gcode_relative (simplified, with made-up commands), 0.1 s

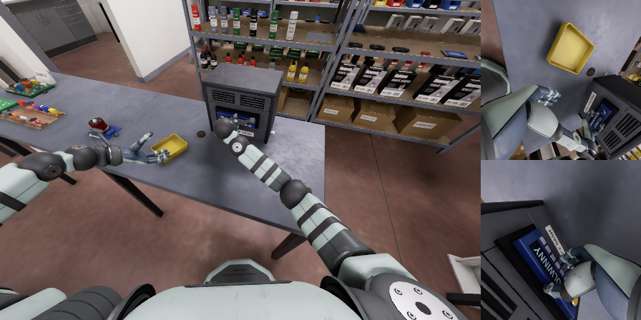R 688 -2 130, 99 -14 -3, -3 -1 -100, 38, tips 13 14 104, 18 65 105, 4 65 106, -11 62 102. L 533 275 158, 57 -81 13, -7 11 99, 81, tips 12 10 103, 18 -89 104, 3 -90 105, -11 -90 102. Base. Camera 130 0 571, 61 -2 -79, -4 -100 0

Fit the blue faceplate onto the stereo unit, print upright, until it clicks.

T1 G91 G1 X2.0 Y-0.3 Z0.0 A0.0 B0.0 C0.0 S23.6
